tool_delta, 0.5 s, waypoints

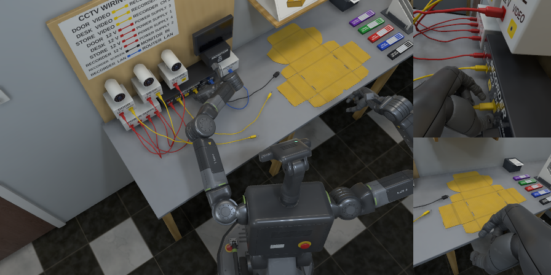R 526 1190 737, -46 88 9, 19 0 98, 14, tips 15 26 125, 15 67 125, 6 43 74, -10 40 66, -21 39 60. L -87 1401 954, -42 71 56, 73 -10 68, 14, tips 15 -26 124, 15 -67 125, 7 -43 74, -10 -41 66, -22 -39 59. Base. Camera 2246, -3 89 45, 100 3 0

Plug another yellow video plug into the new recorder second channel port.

R500500500500500500500t500499500i500499500m500500500r500500500l500500500 L445502388452495549501t500501500i500499500m500500500r500500500l501500499 B500500500
